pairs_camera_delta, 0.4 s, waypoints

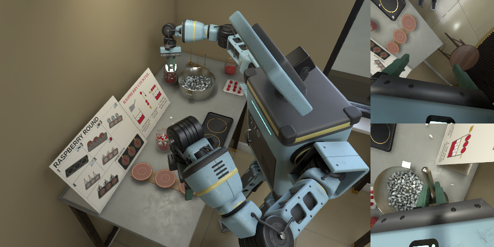R -77 -306 1549, 3 90 43, -99 8 -10, 15. L -3 165 829, -1 67 74, 21 72 -66, 110. Base. Camera 1970, 1 -68 -74

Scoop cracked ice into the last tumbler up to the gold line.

R: position x=-1 y=-13 z=+0 rotation rx=-5.8 ry=+0.6 rz=-0.6 grip=-15 | L: position x=+0 y=+0 z=+0 | base forward=+0 left=+0 turn_left=+0.0
